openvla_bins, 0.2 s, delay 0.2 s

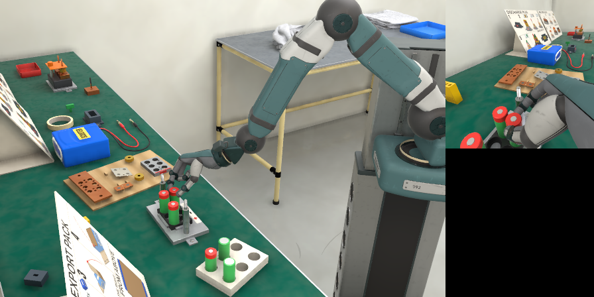R -123 106 1262, -52 85 -10, -70 -35 62, 11, tips 16 29 124, 16 64 125, 7 45 63. Base. Camera 776, 1 -88 -48

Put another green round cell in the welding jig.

128 128 128 128 128 128 45 128 125 128 128 131 128 128 128 128 128 128 128
